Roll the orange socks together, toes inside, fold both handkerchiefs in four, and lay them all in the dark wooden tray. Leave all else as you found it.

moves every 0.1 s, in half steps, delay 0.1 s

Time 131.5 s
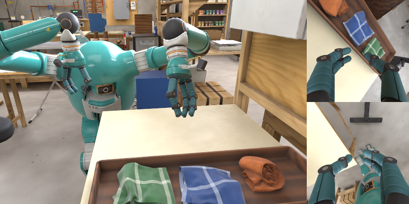C522 R429565446500600500406500534025t500478645i512520647m488521647e358530436 L518559391507586449425471441032t500525646i512476646m488476647e548531484

L473476542503554470500
L477480534502548474500
L484486524502536480500
L492492514502520488500
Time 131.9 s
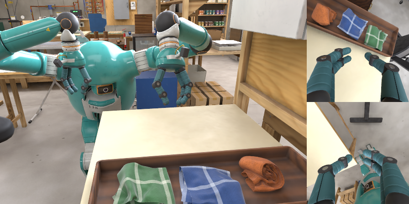C522 R429565446500600500406500534025t500478645i512520647m488521647e358530436 L514556398506585448407485466032t500525646i512476646m488476647e550529487

L496496506502508496500
hold
hold
hold
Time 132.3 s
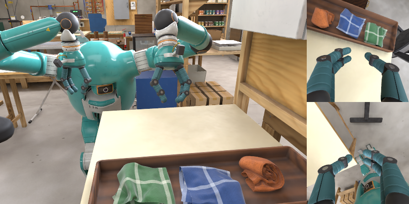C522 R429565446500600500406500534025t500478645i512520647m488521647e358530436 L513555398505585448406487469032t500525646i512476646m488476647e550529487

hold
hold
hold
hold
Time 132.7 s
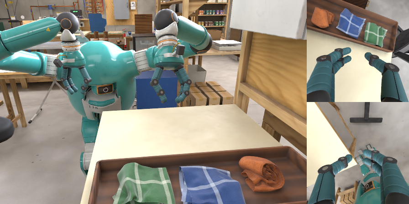C522 R429565446500600500406500534025t500478645i512520647m488521647e358530436 L513555398505585448406487469032t500525646i512476646m488476647e550529487

hold
hold
hold
hold
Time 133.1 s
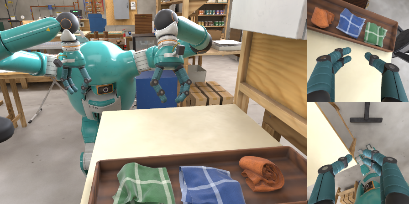C522 R429565446500600500406500534025t500478645i512520647m488521647e358530436 L513555398505585448406487469032t500525646i512476646m488476647e550529487

done
